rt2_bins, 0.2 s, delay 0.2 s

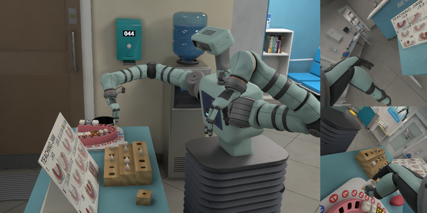R 494 -274 125, 0 0 -100, -4 100 0, 11, tips 13 22 104, 13 54 105, 6 37 53. L 318 448 360, 0 -1 -100, -86 -50 0, 81, tips 13 10 103, 18 -89 104, 3 -90 105. Base. Camera 770 1309 736, -29 -90 -32, -96 29 3

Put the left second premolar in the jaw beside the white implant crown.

0 141 95 127 128 128 100 255 128 128 128 128 128 128 128 128 128 128 128 128 128 128 128 0 128 128 128 128 128 128 128 128 128 128 128 128
